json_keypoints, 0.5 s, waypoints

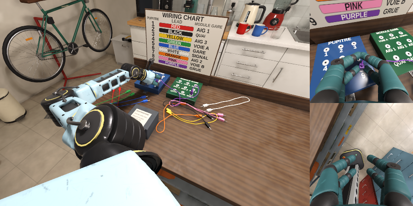R 395 -287 195, 0 0 -100, -23 -97 0, 25, tips 19 -20 131, 19 20 131, -19 20 131, -19 -20 131. L 372 697 69, 75 31 -59, 38 -93 0, 0, tips 18 3 130, 19 -6 131, -19 -10 130, -19 12 131. Base. Head 66 44. Camera 83 73 532, 29 66 -69, 92 -40 0
{"right": {"points": [395.0, -287.3, 314.7, 400.2, -265.3, 194.7, 390.0, -308.7, 194.6], "thumb": [18.5, -20.4, 130.9], "index": [18.6, 20.3, 130.7], "middle": [-18.6, 20.4, 130.9], "ring": [-18.6, -20.4, 130.9]}, "left": {"points": [282.2, 660.6, 139.8, 375.5, 688.2, 68.8, 367.9, 706.8, 68.9], "thumb": [18.2, 2.8, 130.1], "index": [18.6, -6.5, 131.2], "middle": [-18.6, -9.7, 130.4], "ring": [-18.6, 11.7, 130.6]}, "base": [0.0, 0.0, 0.000], "head": [1.156, 0.760]}

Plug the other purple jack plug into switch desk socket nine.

{"right": {"points": [394.8, -286.4, 315.1, 400.0, -264.8, 195.1, 389.8, -308.1, 195.0], "thumb": [18.5, -20.9, 130.7], "index": [18.6, 21.0, 130.5], "middle": [-18.6, 20.8, 130.8], "ring": [-18.6, -20.9, 130.8]}, "left": {"points": [285.5, 662.7, 129.0, 378.3, 689.9, 57.2, 370.7, 708.4, 57.2], "thumb": [18.3, -20.8, 115.4], "index": [18.6, 30.0, 104.4], "middle": [-18.6, 24.4, 106.8], "ring": [-18.6, -23.1, 107.1]}, "base": [-0.1, 0.0, 0.000], "head": [1.154, 0.760]}
